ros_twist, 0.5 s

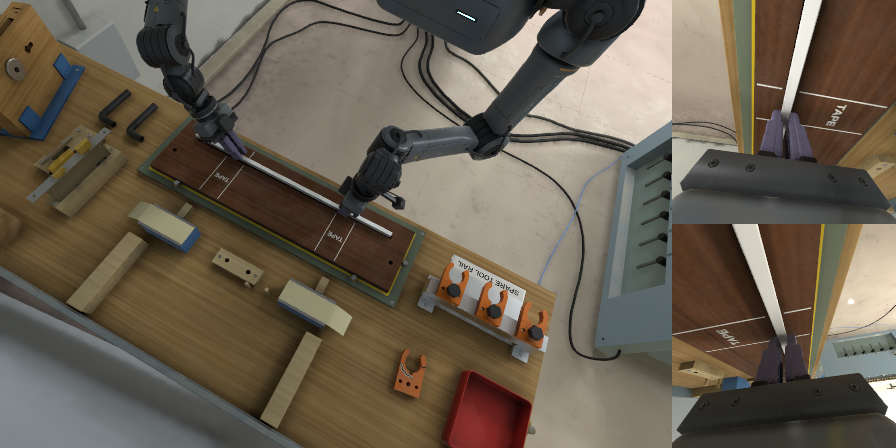R 386 -297 46, -4 53 -85, -100 -7 0, 11. L 362 26 43, 2 -21 -98, 100 7 0, 11. Base. Camera 760 137 812, -41 -13 -90, -52 85 11

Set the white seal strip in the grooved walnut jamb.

right_twist: {linear: {x: 0.004, y: 0.002, z: -0.006}, angular: {x: 0.00, y: 0.00, z: 0.00}}
right_gripper: {position: 0.000}
left_twist: {linear: {x: 0.002, y: 0.003, z: -0.007}, angular: {x: 0.00, y: 0.00, z: 0.00}}
left_gripper: {position: 0.000}
cmd_vel: {linear: {x: 0.000, y: 0.000}, angular: {z: 0.000}}
